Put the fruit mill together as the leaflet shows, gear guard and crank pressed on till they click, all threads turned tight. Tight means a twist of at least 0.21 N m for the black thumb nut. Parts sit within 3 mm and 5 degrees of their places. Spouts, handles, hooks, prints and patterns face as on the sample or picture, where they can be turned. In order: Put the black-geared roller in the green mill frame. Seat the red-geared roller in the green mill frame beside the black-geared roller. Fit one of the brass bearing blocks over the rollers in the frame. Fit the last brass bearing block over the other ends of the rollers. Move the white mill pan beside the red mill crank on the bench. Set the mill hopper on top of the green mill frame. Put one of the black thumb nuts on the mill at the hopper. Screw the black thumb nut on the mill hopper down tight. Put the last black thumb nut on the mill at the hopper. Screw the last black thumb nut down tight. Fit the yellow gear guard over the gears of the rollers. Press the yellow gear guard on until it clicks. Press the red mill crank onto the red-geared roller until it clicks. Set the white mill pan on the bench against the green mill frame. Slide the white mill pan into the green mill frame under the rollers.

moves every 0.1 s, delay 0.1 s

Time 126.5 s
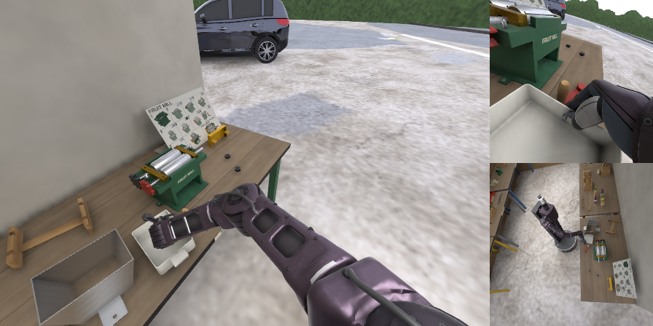C539 R444659357463590524558502581000t513533603i517542605m504541605r490541601l478538591e503586317 E471538

hold
hold
Rm500488493r500498499
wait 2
Rm501487492
hold
R501499500
Rm501486491r500499500l500499500
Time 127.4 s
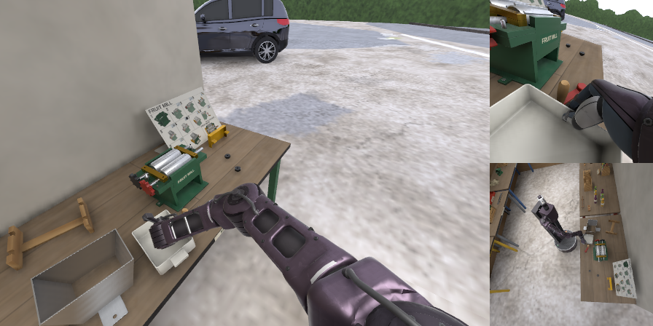C539 R444660357463590524558502581000t513533603i517542605m503541605r490541601l478538591e503586317 E471538

hold
hold
R500503499499501501500m501487492r500498499
R501508500499501502500
R501511500499501502500
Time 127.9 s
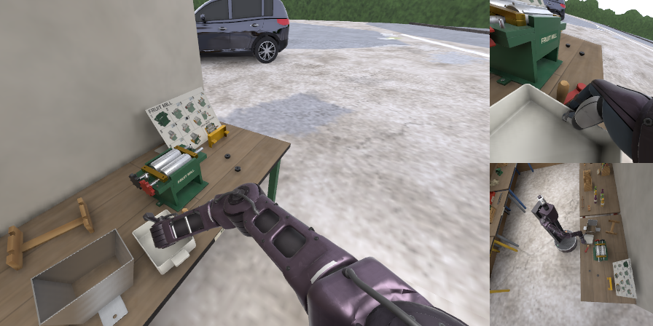C539 R444660358463590524558503581000t513533603i517542605m504541605r490541601l478538591e503586317 E471538

R500509499m501486491
R500507498499500501500
R500506498
Rm501487492l500498499
hold
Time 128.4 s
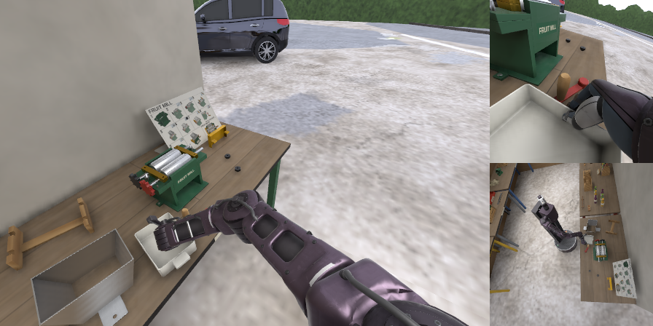C539 R444665358461589523559505581000t513533603i517542605m504541605r489541601l478538591e503589316 E471538

hold
R499501499
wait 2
Rt503537476i498475486m501489494l499499500
Rt500514495i499491496m501496498r500499500
Rt500499500i500501500m500501500r500501500l500501500
Rt500497500i500503500m499503500r500504500l500502500
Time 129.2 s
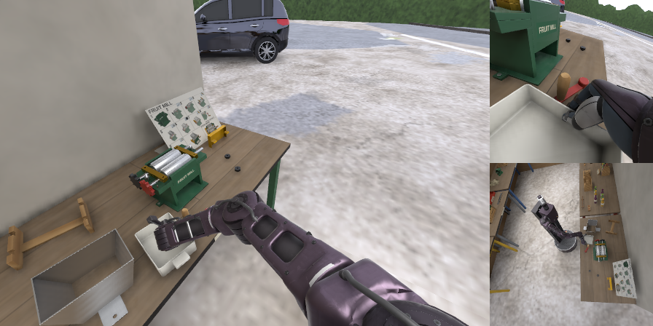C539 R444665358461589523559505581000t513532604i517542605m504541605r489540601l478538591e503590316 E471538

Rt500496499i501505500m499505500r499506500l499507501
Rt500489500i500518500m499516500r500513500l498520501
Rt499490500i500515499m500514500r500512501l498517501
Rt499495501i500509500m500509500r501510501l500511500
Ri500501500l501505499
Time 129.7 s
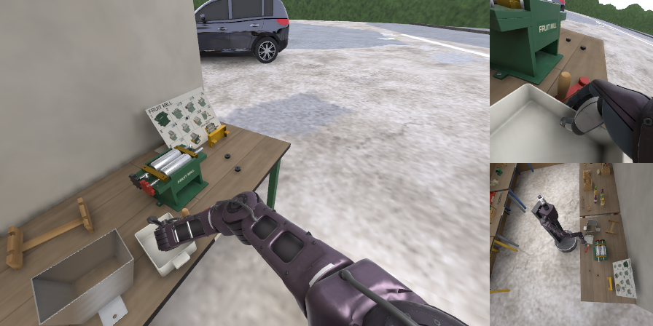C539 R444665358461589522559505581015t513524604i517553606m503551605r489550601l476550592e503590315 E471538

hold
R500498499t500501500r500501500
R503494498l500501500
R506487496
R510477494
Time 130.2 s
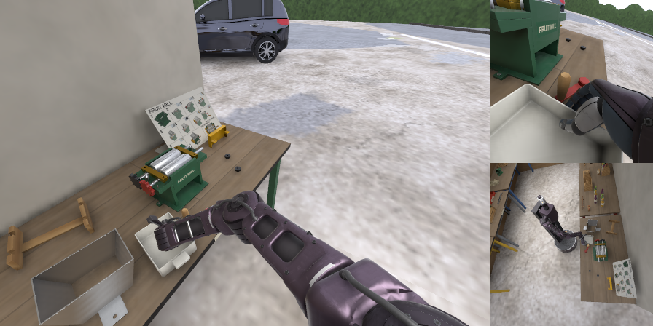C539 R444665358461589522559505581023t513522604i517557605m503557605r490557602l477559591e503589316 E471538

R512468495e519476518
R515461503e521470519
R516456512
R516453520
R516452523
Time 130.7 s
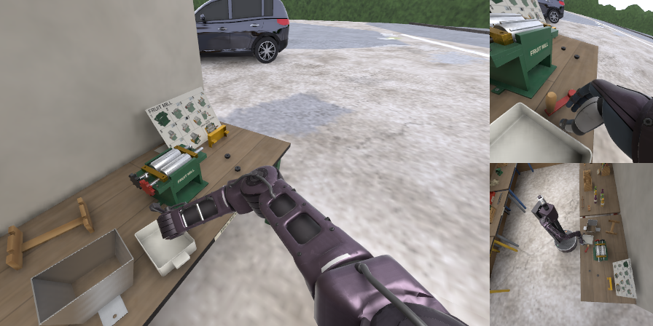C539 R451648359461589523559505581023t513522604i517557605m503557605r490557602l477559592e513577324 E471538

R516451525e523469510
R515452525e518468508
R514456524e515465505
R512462521e512469504
R509471515
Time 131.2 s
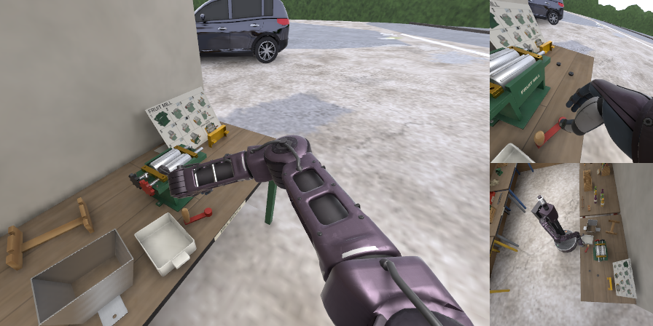C539 R459626371461589522559505581023t513522604i517557605m503557605r490557602l477559592e524562329 E471539

R506481509
R503488504
hold
hold
hold
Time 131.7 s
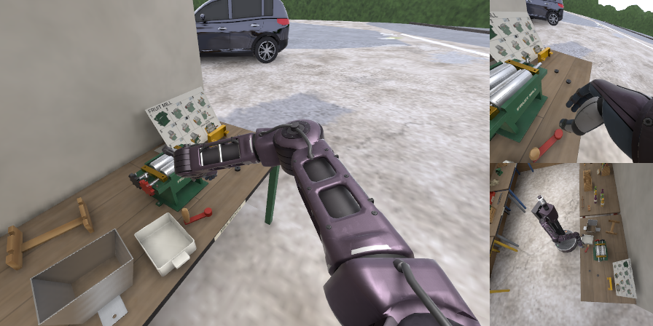C539 R462616377461589522559506581023t513522604i517557605m503557605r490557602l477559592e527555330 E471538

hold
R500500499
hold
R499500499
R499500498
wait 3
B501497504
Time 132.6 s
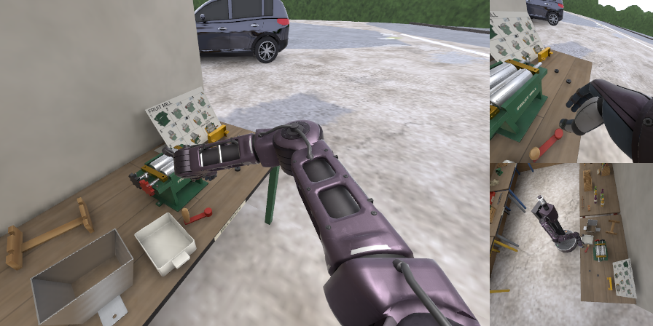C539 R461617376461589522559505581023t513522604i517557605m503557605r490557602l477559592e527556329 E471538

B505490514
B512480528
B518470543
B523462555
B527456565
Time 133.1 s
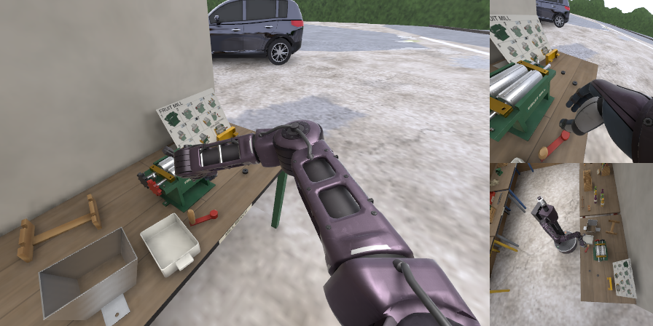C539 R462616377461589523559505581023t513522604i517557605m503557605r490557602l477559592e527556331 E471539

B530453570
B531450574
B531451572
B529454568
B525460559
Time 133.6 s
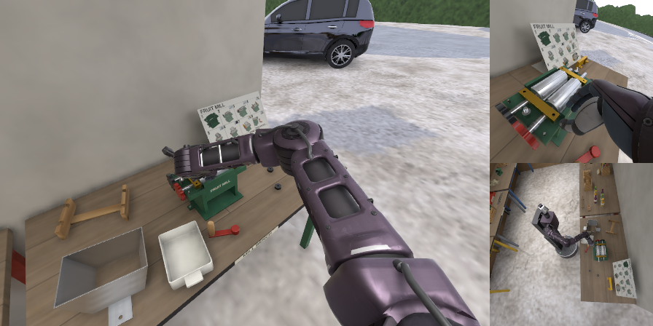C539 R461617376461589522559506581023t513522604i517557605m503557605r490557602l477559592e526556330 E471538

B520467549
B514476536
B508486521
hold
hold
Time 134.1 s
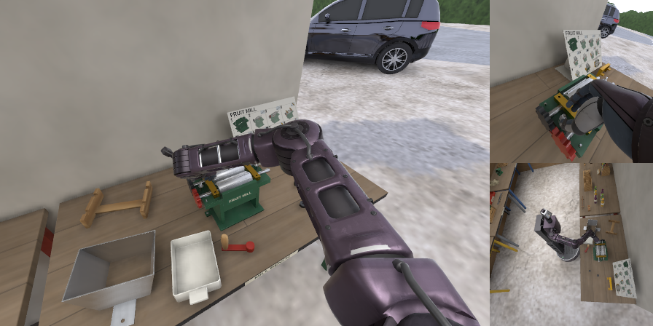C539 R461617376461589522559506581023t513522604i517557605m503557605r490557602l477559592e526556328 E471538

hold
hold
hold
hold
hold
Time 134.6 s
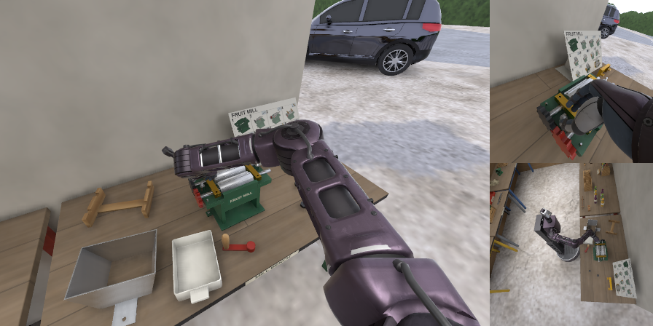C539 R462617377461589522559505581023t513522604i517557605m503557605r490557602l477559592e527556330 E471538

hold
R493498493501497501500t500497500i500502500m500503500r500503500l500503500
R485498487502492503500
R474499479504486506500
R466500472505482508500
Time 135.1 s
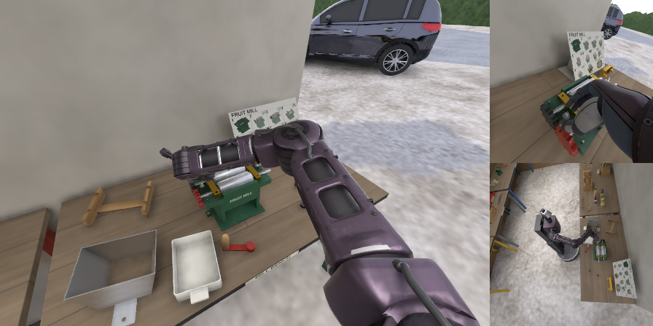C539 R459616374458588522555505583026t512520604i517558605m503559605r490559602l477561592e526556329 E471538

R458505466505477509500e495506500
R455512463505475510500
R454518464504474510500
R455522464503474509500e488522497
R456526466502474508500e484524495
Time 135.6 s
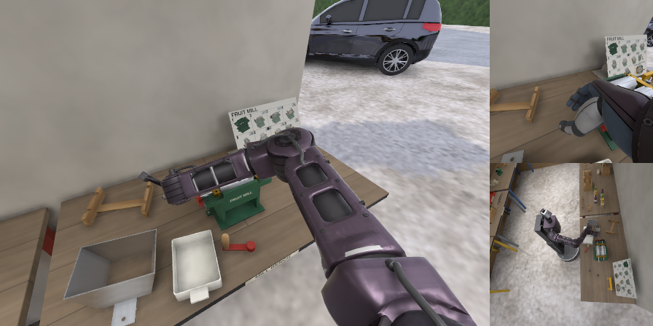C539 R438619359440579509519504598028t512519604i517559605m503560605r490560602l477562592e523561329 E471538

R458531467502475508500e482528493
R462533471502477507500
R468531475501481506500
R477523483500486504500
R485516488500491503500
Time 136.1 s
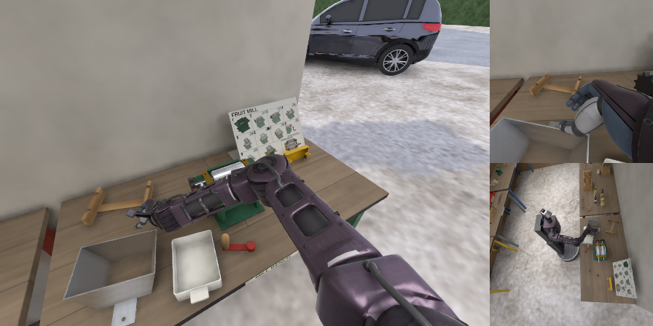C539 R419634343432571484478501598028t512519604i517559605m503560605r490560602l477562592e514575325 E471538

R492508494
R497503497501498501500
hold
R500500499500500500500
hold
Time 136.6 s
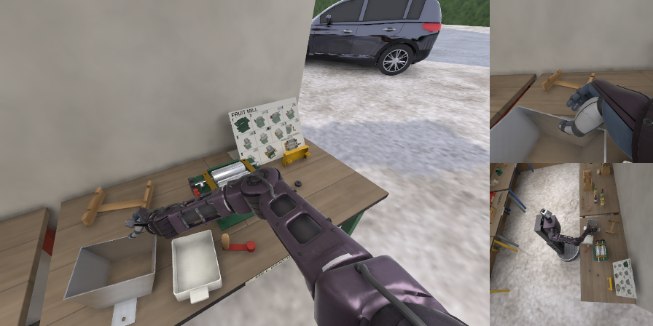C539 R414638340431569478470500595028t512519604i517559605m503560605r490560602l477562592e512580323 E471538

hold
R495505497
R489510495
R485515494
R484516494
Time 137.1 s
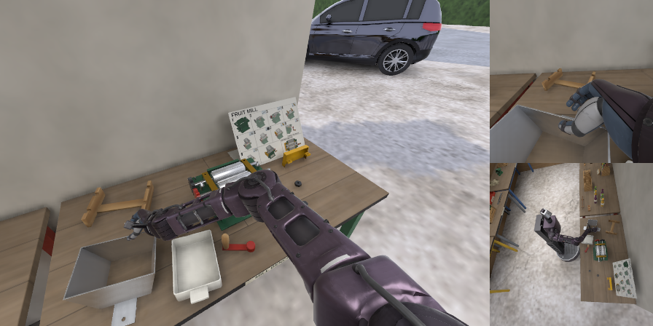C539 R412640339431569478470500595028t512519604i517559605m503560605r490560602l477562592e510581322 E471538

R485514494
R487512495
R489511495
R491509496
R495505497
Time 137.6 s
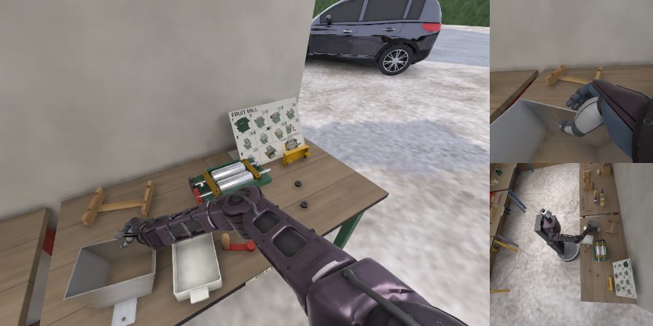C539 R406648337431569478470500595028t512519604i517559605m503560605r490560602l477562592e502588316 E471538

R498501498
hold
Rt500506500i500494500m500496500r500495500l500495500
hold
Ri500494500m500496500r500495500l500495500
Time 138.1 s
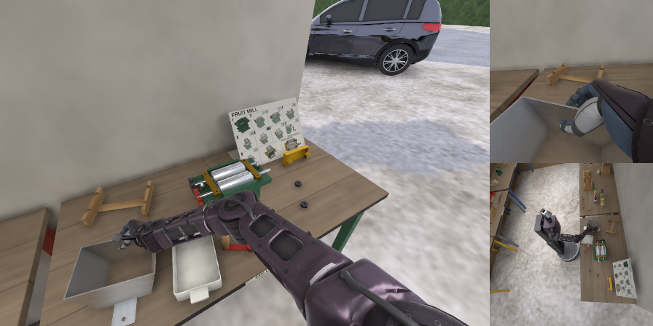C539 R404649336431569478470500595023t512521604i517556606m503558605r490558602l477560592e501589315 E471538

Rt500504500i500494500m500495500r500495500l500495500
Rt500504500i500494500r500495500l500495500
Rt500504500i500494500m500495500r500495500l500495500
Rt500504500i500494500m500495500r500495500l500495500
Rt500504500i500499499m500495500r500495500l500495500
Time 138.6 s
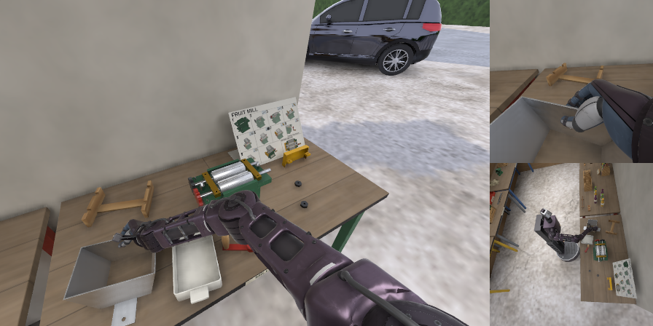C539 R404649336431569478470500595010t513528604i517549606m503551605r490550602l477552592e501589315 E471538

Rt500504500m500495500r500495500l500495500
Rt500504500m500495500r500499500l500495500
Rt500505500m501500500l500496500
Rt500505500l500497500
Rt501509497i500496499m501496499r500498499l500499500
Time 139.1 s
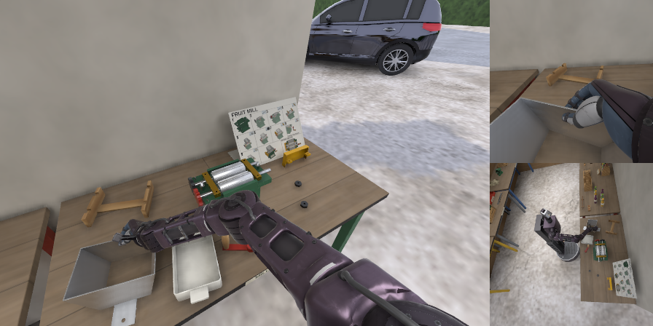C539 R404649336431569478470500595002t513533605i517548605m503547606r490547602l477546592e501589315 E471538

Rt504528484i499485494m500490496r500496498l501498499
Rt508542467i499476487m501485492r501493497l501496499
Rt509544461i499475485m501484491r501493497
Rt509544461m502483490
Ri499475485l501496499
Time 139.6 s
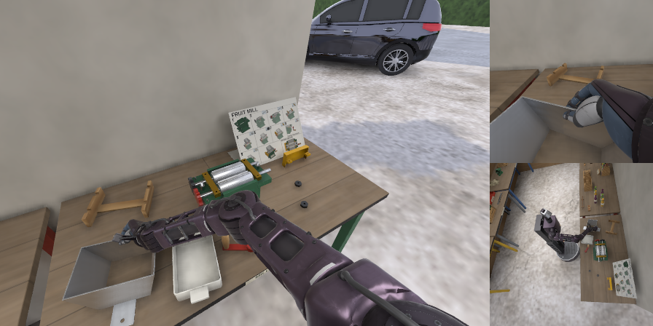C539 R404649336431570478470500595000t513536604i517545604m502545605r490545602l476545592e501589315 E471538

R499495499t509543462
R499487499
R499474499
R500462499
R500460498
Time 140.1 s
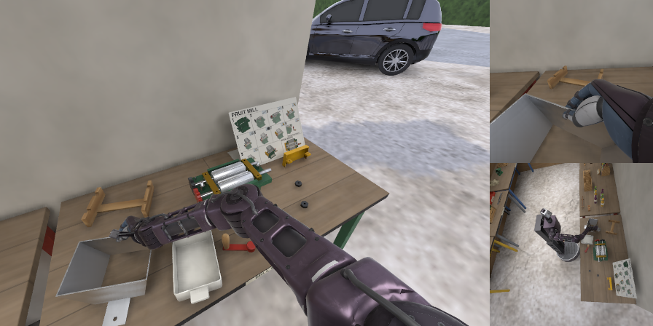C539 R404643336431570479470500595000t514536604i517545604m504545605r490545601l477543592e502586317 E471538

R501466499
R501477498
R501488499
R500495498
hold
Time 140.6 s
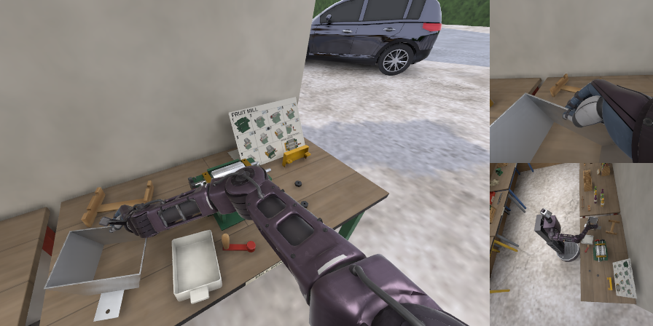C539 R405631336431570479470499595000t514535604i517544604m504545605r490545601l477543592e504577321 E471538

hold
R501498498498500500500
hold
R501498499
hold
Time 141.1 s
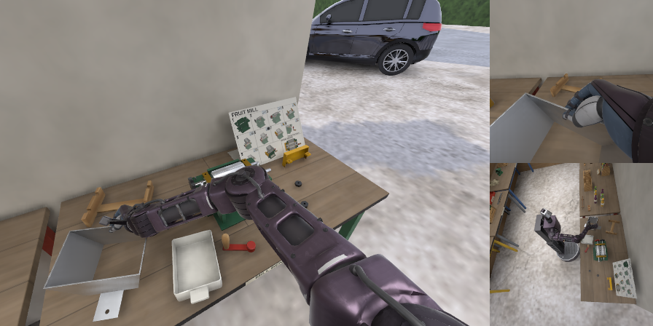C539 R405631336431569479470500595000t514535604i517544604m504545605r490545601l477543592e504577321 E471538

R501497499
R506492501498501499500
R513484505498503499500e511485508
R524474510498506499500e521480512
R533466514497508500500t508544462l501497499e529473515
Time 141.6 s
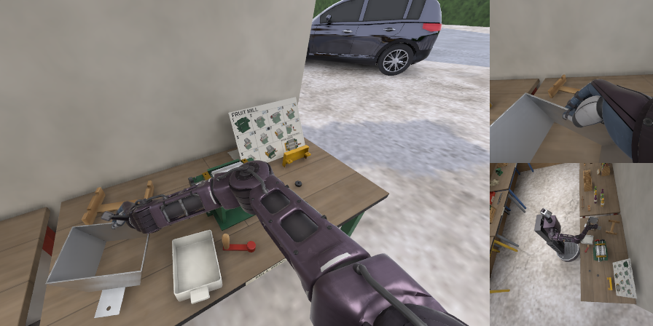C539 R408628338431570480473501596000t514535604i517544604m504545605r490545601l477543592e507575322 E471538

R539460517497509500500e534470515
R542457519496510499500e539468513
R544457521496512499500e539467510
R546459522496513499500e539470507
R548464525497514499500
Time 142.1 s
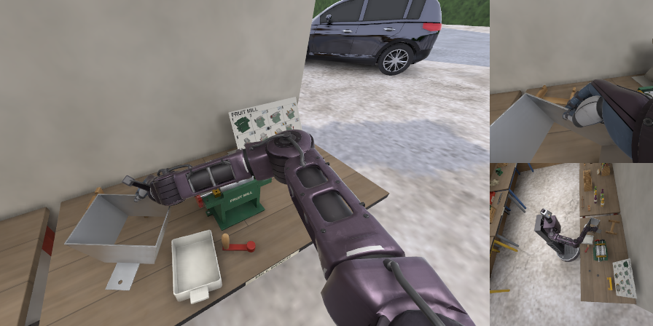C539 R427608348429570490491504599000t513535604i517544604m504545605r490545601l477542592e524560329 E471539

R550468527497515499500e539475500
R551475529497517499500e536481498
R551477531497518499500e535484496
R551479532497519500500e533489495
R552481532497519500500e531491494
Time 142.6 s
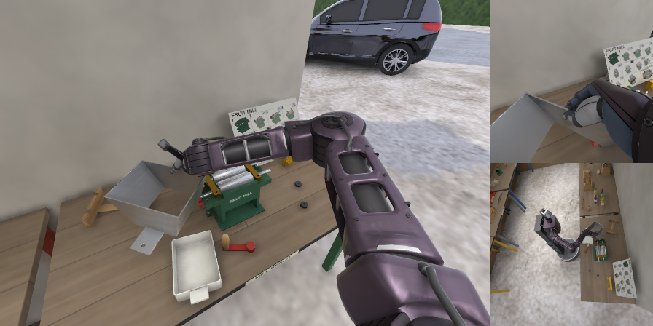C539 R452596364430571508518507598000t513535604i517544604m504545605r490545601l477542592e542551329 E471538

R553483533497519501500e530493493
R552488533497519501500t507544463m500482489r501495498l502498499e526495493
R551493535497520501500e521499494
R550500535498521501500e517502495
R549507536498521501500e512507497
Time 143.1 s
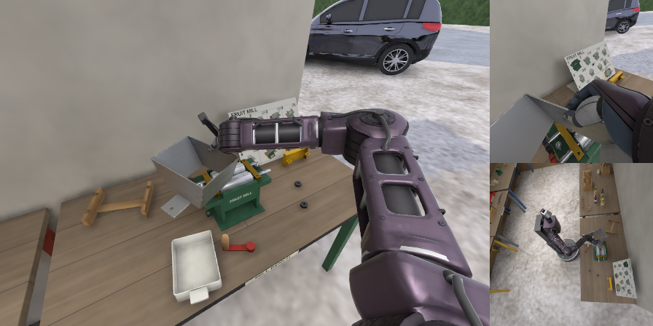C539 R478591382435571528549511586000t513535604i517544604m504545605r490545602l477543592e556548326 E471538

R547511536499521502500e508507498
R543513533499519502500e503508500
R538513529500518502500e501507500
R528510521500513502500
R518506513499509501500
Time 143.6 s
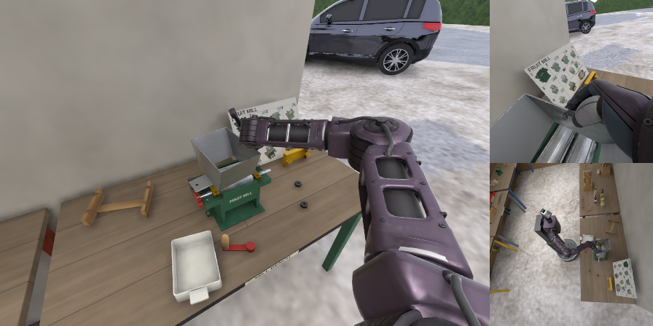C539 R499598400447570547575512566000t513535604i517544604m504545605r490545602l477543592e559552325 E471538

R509501506
hold
R500497498500500501500
R500497497500500502500
hold
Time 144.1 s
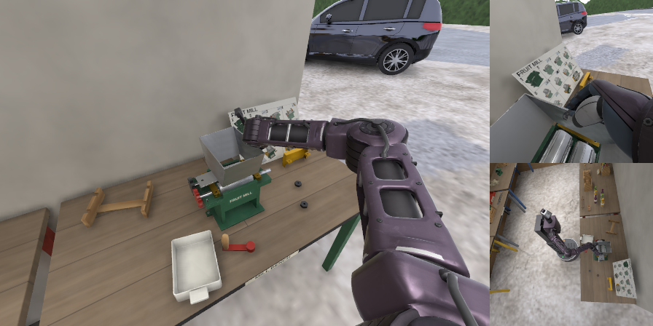C539 R503599404450570550578512561000t513535604i517544604m504545605r490545602l477543592e558553325 E471538

R500498498500500502500
hold
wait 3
R500497497
R500496496
hold
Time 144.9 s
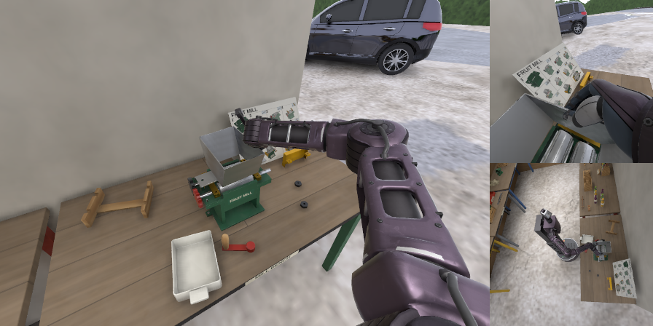C539 R503600404449570550578513561000t513535604i517544604m504545605r490545602l477543592e559553325 E471538

hold
hold
R500502498499500504500
R500507497498500506500
R501510497498500506500
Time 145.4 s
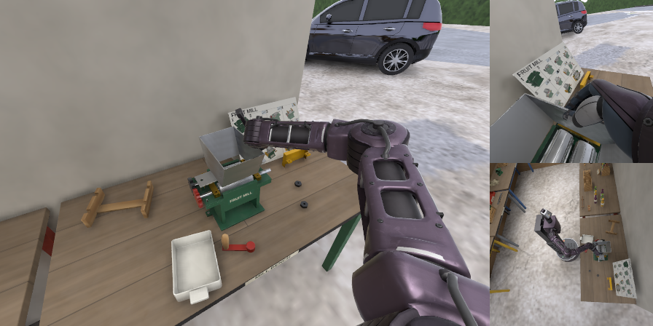C539 R503600403447569550578515561000t513535604i517544604m504545605r490545602l477543592e559553325 E471538

R500508498
R500508498
R499507497
R500506497
R500505497
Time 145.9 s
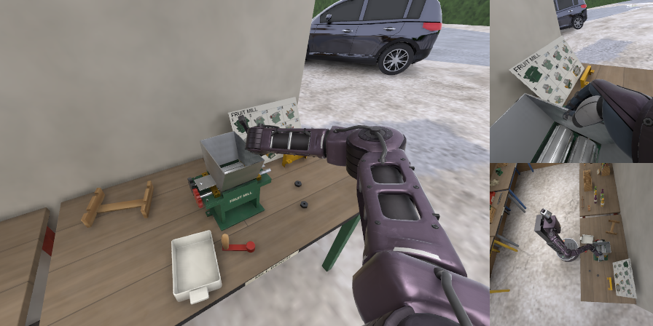C539 R503606403445568549577518561000t513535604i517544604m504545605r490545602l477543592e559556325 E471538

R500503498t508544464i498477486m501481488r500495498l501497499
hold
R500499498499500502500
hold
hold
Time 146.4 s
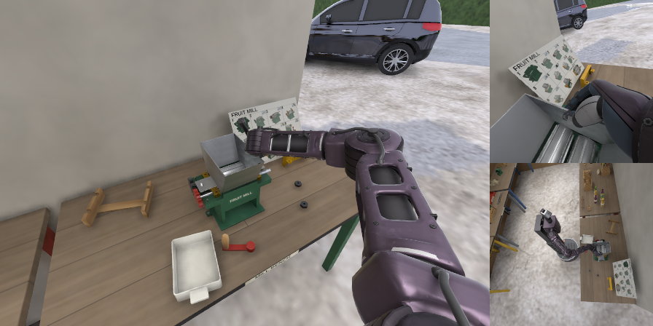C539 R503607403445567550577518561000t513535604i518544604m503545605r490545602l477543592e559557326 E471538

R500501498500500500500t503527486i499488494m501490495r500497499l500498499
Rt500501500i500500501m500499500r501500500l500501500
Rt500498500i500502500m500502500r500502500l499502500
Rt499497500i499504500m500505500r500505500l499504500
Rt499490500i500511500m500511500r500509500l500511500
